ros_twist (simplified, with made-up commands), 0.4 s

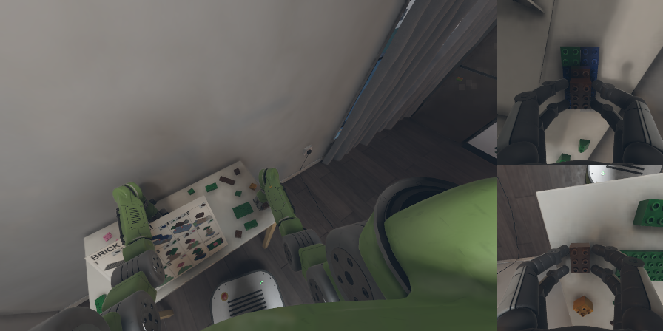R 461 -217 25, 0 0 -100, -18 98 0, 33, tips 19 -24 147, 18 26 147, -18 25 147, -18 -27 147. L 521 320 64, 1 1 -100, 83 56 2, 35, tips 18 25 146, 18 -25 146, -18 -25 146, -18 25 146. Base. Camera 105 -20 907, 57 -17 -81, -29 -96 0

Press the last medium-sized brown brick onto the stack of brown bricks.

right_twist: {linear: {x: -0.002, y: -0.002, z: -0.004}, angular: {x: 0.00, y: 0.00, z: 0.00}}
right_gripper: {position: 0.028}
right_thumb: {thumb_x: 0.000, thumb_y: 0.001, thumb_z: 0.000}
right_index: {index_x: 0.000, index_y: 0.001, index_z: 0.000}
right_middle: {middle_x: 0.000, middle_y: -0.002, middle_z: -0.002}
right_ring: {ring_x: 0.000, ring_y: 0.014, ring_z: 0.000}
left_twist: {linear: {x: 0.000, y: 0.001, z: 0.069}, angular: {x: -0.02, y: 0.03, z: 0.13}}
left_gripper: {position: 0.057}
left_thumb: {thumb_x: 0.000, thumb_y: 0.014, thumb_z: 0.003}
left_index: {index_x: 0.000, index_y: -0.010, index_z: 0.003}
left_middle: {middle_x: 0.000, middle_y: -0.011, middle_z: 0.003}
left_ring: {ring_x: 0.000, ring_y: 0.009, ring_z: 0.001}
cmd_vel: {linear: {x: 0.000, y: 0.000}, angular: {z: 0.000}}
